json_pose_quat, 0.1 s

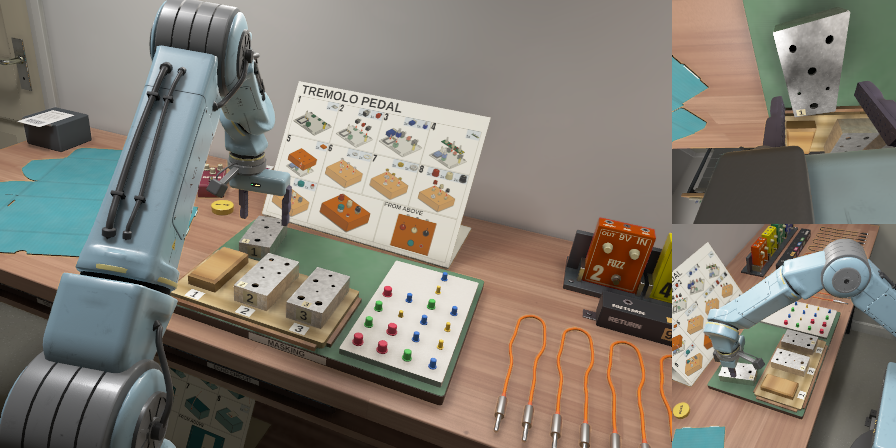R 621 176 945, 0 1 -100, 18 -98 -1, 69. Base. Camera -200 -325 1441, 82 32 -47, 39 -92 6
{"arm": {"position": [0.621, 0.176, 0.945], "rotation": [0.004, -0.996, -0.088, -0.001], "gripper": 0.069}, "base": [0.000, 0.000, 0.000]}

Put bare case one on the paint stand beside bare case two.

{"arm": {"position": [0.621, 0.176, 0.926]}}
